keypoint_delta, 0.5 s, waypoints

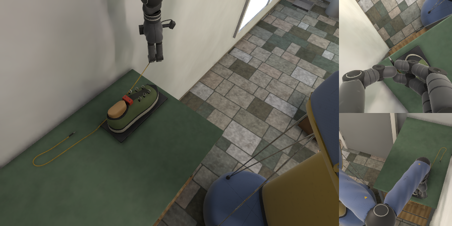R -35 616 675, 1 100 3, 23 2 -97, 0, tips 0 -9 158, 15 7 160, -15 5 159. Base. Camera 792, 4 84 54, 100 -5 0

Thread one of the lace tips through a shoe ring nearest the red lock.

R516494546498501493493500492t500502499i500498498m500499499 B500500500
